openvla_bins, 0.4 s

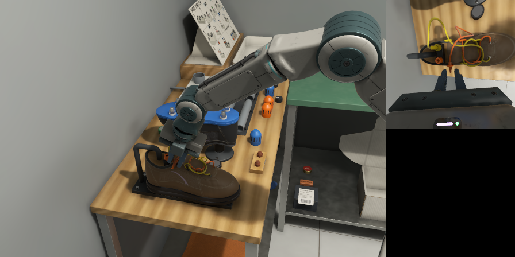R -48 87 1012, -23 64 73, 92 39 -6, 18. Camera 786, -6 -83 -55

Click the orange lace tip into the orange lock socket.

130 129 132 82 94 144 42
